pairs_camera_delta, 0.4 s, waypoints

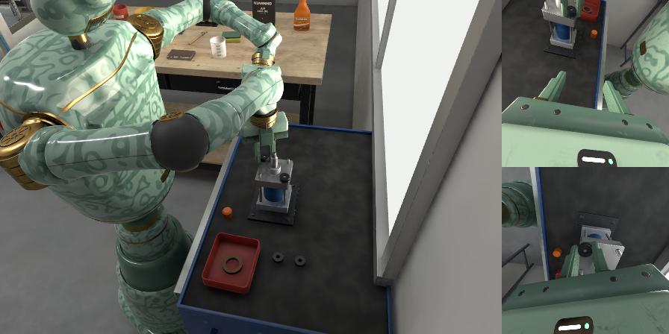R 35 -27 948, 5 70 71, 99 -15 8, 24. L 16 -176 1081, -14 99 -6, -97 -13 19, 70. Base. Camera 795, -5 -70 -71

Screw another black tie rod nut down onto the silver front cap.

R: position x=+0 y=-1 z=+0 rotation rx=+1.3 ry=+18.1 rz=+18.4 grip=-10 | L: position x=-1 y=+1 z=+0 rotation rx=-1.0 ry=-0.1 rz=+0.0 | base forward=+0 left=+0 turn_left=+0.0
